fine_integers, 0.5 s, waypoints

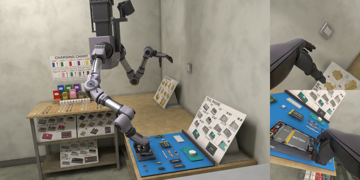R 376 -640 48, 0 0 -100, 99 14 0, 0, tips 15 37 109, 21 50 110, 5 43 74, -11 40 66, -27 38 59. L 480 345 444, 35 24 -91, -93 1 -35, 96, tips 15 12 123, 26 -105 124, 5 -106 125, -16 -106 122, -40 -102 103. Base. Camera 554 -1721 665, -18 96 -22, 98 17 -5
37574,-63992,4764,-20533,-23745,0,0,1528,3736,10869,2113,5031,10961,500,4341,7413,-1130,3998,6602,-2705,3764,5931,48008,34510,44430,-19481,18872,-1174,9600,1501,1200,12308,2592,-10545,12443,500,-10622,12529,-1612,-10634,12168,-3973,-10203,10318,0,0,0

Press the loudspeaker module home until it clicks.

37399,-63008,3564,-20531,-23746,-4,44,1607,4174,10710,2115,4805,10836,500,4341,7163,-1130,3998,6352,-2722,3764,5874,48010,34532,44336,-19440,18938,-1184,9600,1500,1195,12309,2592,-10540,12445,500,-10616,12531,-1611,-10633,12168,-3972,-10201,10319,-3,-2,4
